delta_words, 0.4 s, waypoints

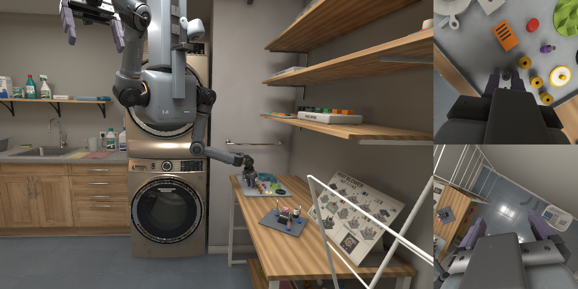R -284 -130 562, 30 90 -31, -72 0 -69, 94. L 271 596 1546, 22 95 24, 74 0 -67, 28. Base. Camera 1515, 1 19 98, 100 -3 0

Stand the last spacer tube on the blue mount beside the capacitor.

L right 0 close 28 B500500500
